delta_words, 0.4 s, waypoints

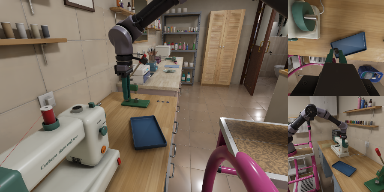R -79 238 597, 0 100 0, 26 0 97, 18. Camera 499, -1 37 93, 100 2 0

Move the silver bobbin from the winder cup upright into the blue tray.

R right 66 down 108 away 70 tipaway 0 close 6
